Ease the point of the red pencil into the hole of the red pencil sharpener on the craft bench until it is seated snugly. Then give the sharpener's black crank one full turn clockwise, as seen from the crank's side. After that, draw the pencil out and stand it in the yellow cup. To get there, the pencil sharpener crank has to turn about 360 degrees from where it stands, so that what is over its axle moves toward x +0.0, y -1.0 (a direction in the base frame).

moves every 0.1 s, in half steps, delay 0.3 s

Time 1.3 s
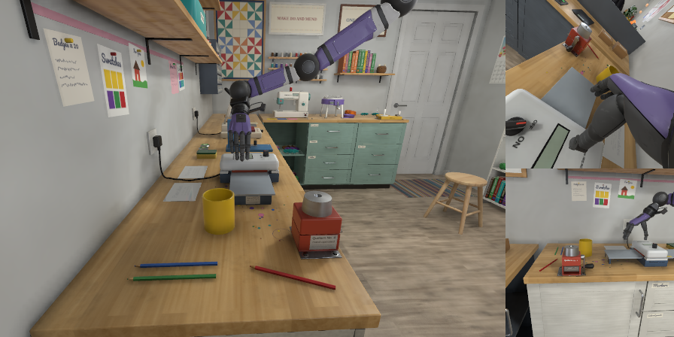C519 R493556461500600500505500400093t515490622i521603619m504605623r487605619l472601598e551484505

hold
Rm500499500
Ri498500500m500485501r500493502l500498501
Ri496500500m500461494r500464501l501481507
Ri495500500m501442477r501442485l504457503
Rm502448466r503439464l509439482
Rm502470470r504461461l509451468
Ri499500500m501489483r503483472
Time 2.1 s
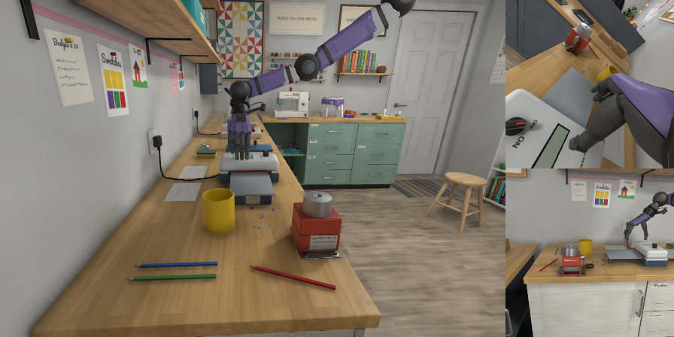C519 R493556461500600500505500400086t515490622i519603619m504578622r487584623l472591603e551484505

Rm501497493l503492484
Rr500499495l502498494
Rr500499498 B503500500
Rr500500498 B512500500
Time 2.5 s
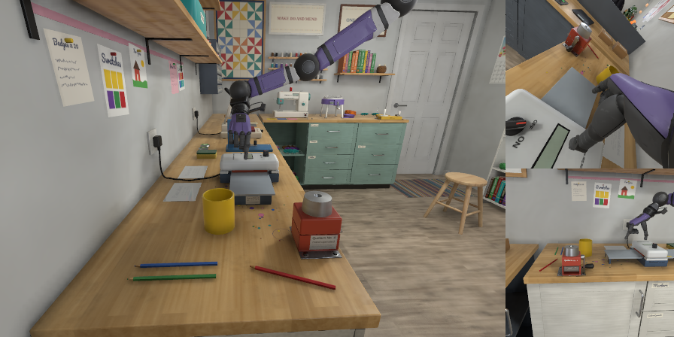C519 R493556461500600500505500400065t515490622i516603619m506537588r491532582l481534575e551484505

Rl501500499 B526500500
B539500500
B549500500
B557500500
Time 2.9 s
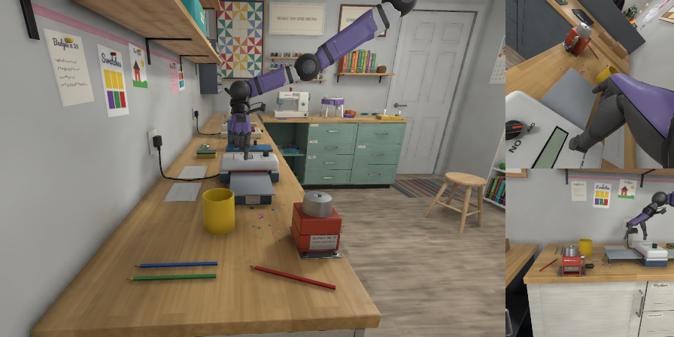C519 R493556459500600500505500400065t515490622i516603619m506536587r491531579l481532572e552484503

B564499500
B567499500
B567500500
B565500500
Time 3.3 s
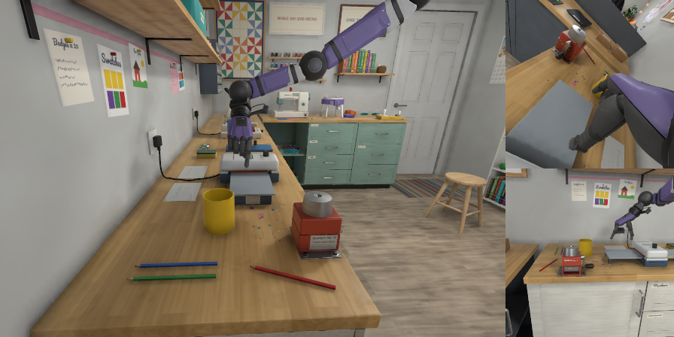C519 R495556438500600499505500400065t515490622i516603619m506536587r491532579l482532571e553484485

B560500500
B553500500
B543500500
B532500500
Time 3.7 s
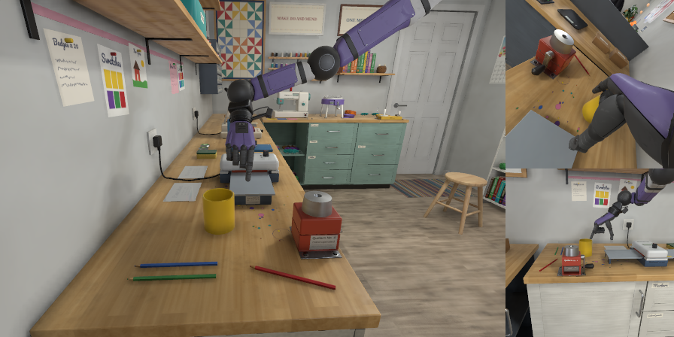C519 R496556410500600499505499400065t515490622i516603619m506536587r491532579l482532571e554484457

B519500500
hold
hold
hold
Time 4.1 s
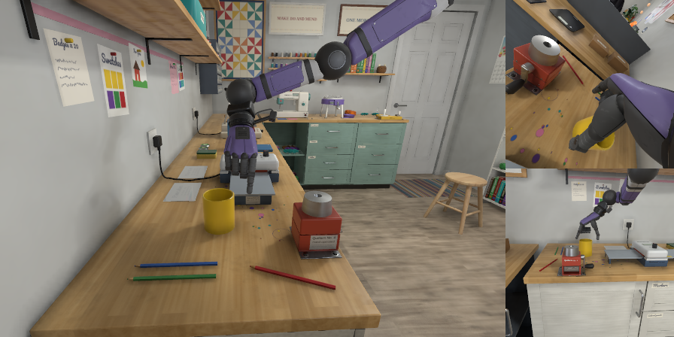C519 R497556393500600500505500400065t515490622i516603619m506536587r491532579l482532571e555484438

hold
hold
R503504488499504498500t500502500i500499500
R506508471498508497500t500510500i500491503
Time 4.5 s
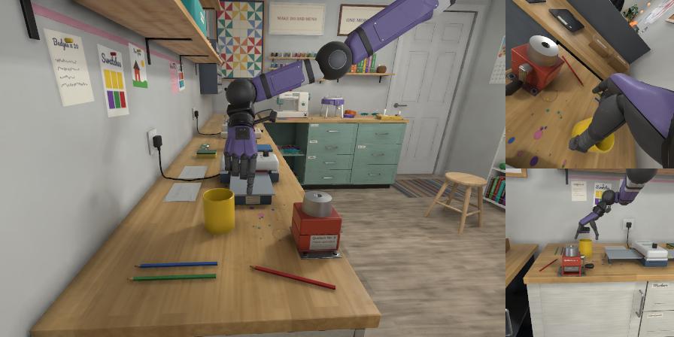C519 R497556393500600500505500400065t515490622i516603619m506536587r491532579l482532571e555484436

R514518445495512494500t500512500i499490503
R517524425493518490500t500511499
R524530408493520490500t500509495i499493500
R525532402492520493500t500512487i500490491
R526532401493520498500t500510487i501487484
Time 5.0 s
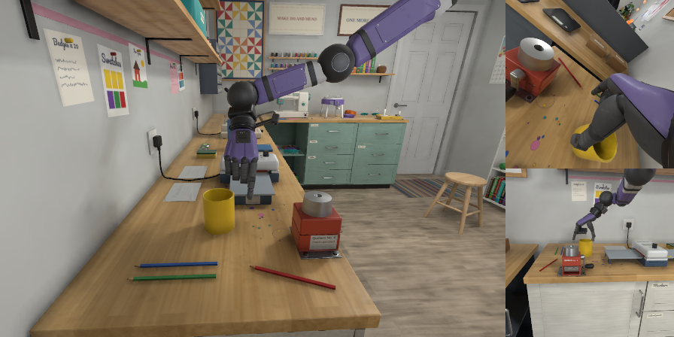C519 R498558387502600498500498400053t515498622i516596621m506536587r491532579l482532571e557486434

R528532403494520499500t501510489i502489485
R534528401495518504500t502511493i502490491
R538524403495518506500t502512495i502490497
R545522410497520510500t501511497i501491499
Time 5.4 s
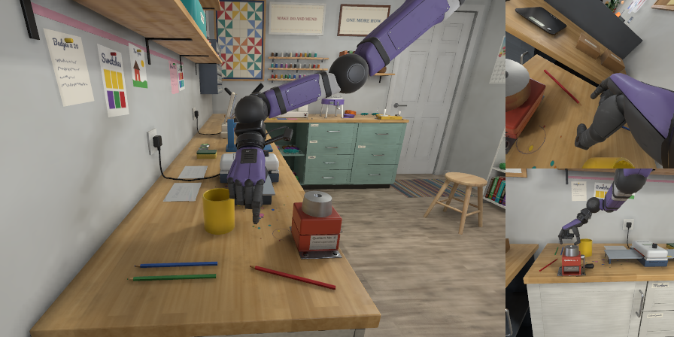C519 R503564367507599492486493401033t515512611i515584615m506536587r491532579l482532571e564494425

R546518421498518511500t500503499i500497499
R542512442500514510500t500507497i501491496m500499497r500499497l501500497
R528506467500508510500t500501500i500496500m499500500r500500499l501500500
R514502485m500500501
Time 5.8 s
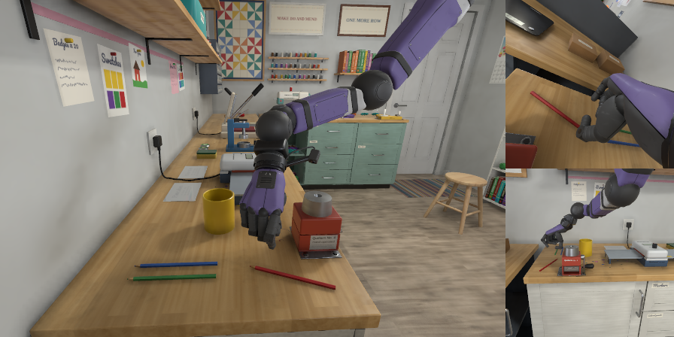C519 R511569347503599489473490404014t517525604i517571606m507536587r491532579l482532571e578504416

R505502496500502503500t500500501r500500501
Rt500505498i501493497m500500499r500499498l501500499
Rt500501500i500499500m500501500r499500500l500501500
Rr499500500
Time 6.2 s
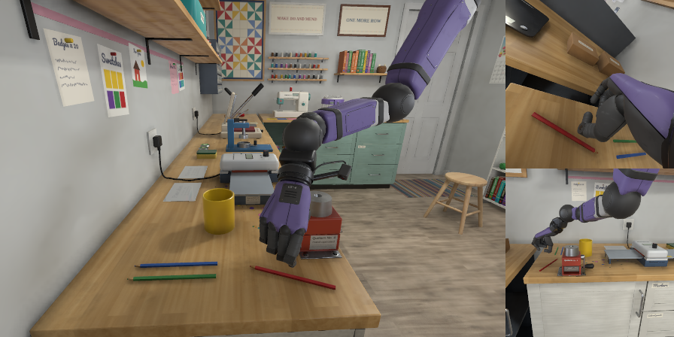C519 R517571338496599489467488406007t517529603i518566605m506536586r491531578l482532570e589510414

Rm500500501r500500501
R500504503502500499500
R502512509503500498500i500501500
R506528518508500497500
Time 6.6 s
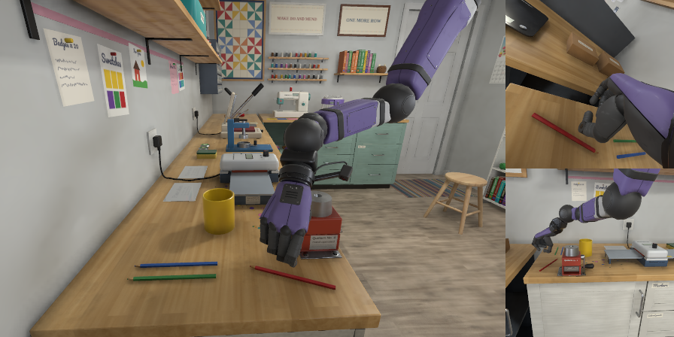C519 R517571338496599489467488407005t517531603i518564605m506537586r491531578l481532570e589510414

R511546532512500496500
R512556536512500496500
R509556528508502497500
R505546516506502498500
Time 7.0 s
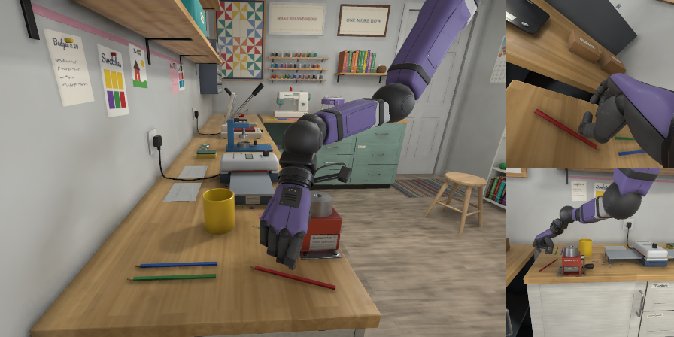C519 R517574340497600491466491406006t517530604i518565605m506536587r491531579l482533570e589510414

R503534508
R500520503
R500512500
R499506498
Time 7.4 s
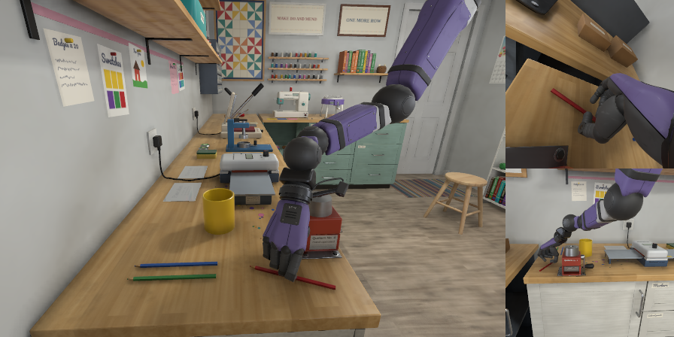C519 R519584346500600497466497406006t517530604i518565605m506536587r491531579l482533570e590511415

hold
hold
hold
R501504502
